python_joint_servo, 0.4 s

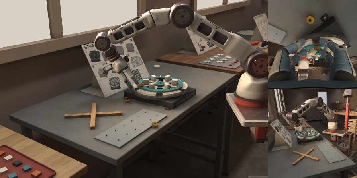R joints -2 53 61 -5 98 80, 885 -2 102, -53 -11 -84, 22 -97 -1, 35, tips 18 -26 146, 18 26 146, -18 26 147, -18 -25 146. Torso joints 373. Base. Camera 771 1427 584, 7 -94 -34, -100 -7 -2
arm.servo_j([-0.036, 0.920, 1.064, -0.095, 1.717, 1.391])
arm.gripper.move(0.035)
arm.move_thumb(0.018, -0.026, 0.146)
arm.move_index(0.018, 0.026, 0.146)
arm.move_middle(-0.018, 0.026, 0.147)
arm.move_ring(-0.018, -0.025, 0.146)
torso.move(0.373)
base.move(0.000, 0.000, 0.000)

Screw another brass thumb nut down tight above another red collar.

arm.servo_j([-0.117, 1.091, 0.865, -0.282, 1.870, 1.165])
arm.move_ring(-0.018, -0.026, 0.146)
